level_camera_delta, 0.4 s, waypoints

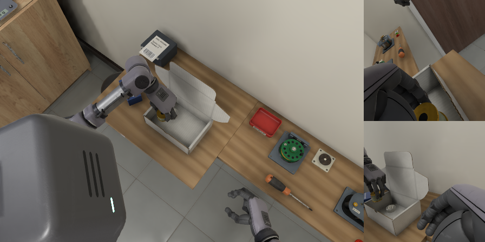R 163 920 85, -60 74 31, 31 -14 94, 30, tips 15 24 124, 22 69 125, 5 69 125, -11 40 66, -27 38 60. L -58 1005 416, 0 100 -1, -80 1 60, 32, tips 15 -20 124, 22 -68 126, 5 -67 125, -12 -43 55, -28 -40 51. Base. Camera 1132, 1 93 36, 100 -1 0

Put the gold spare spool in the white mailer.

R501501500500500500499t500500500i500500500m500500500r500500500l500500500 L508502500501501500486t502482496i499510498m500509497r500501501l500501501 B500500500
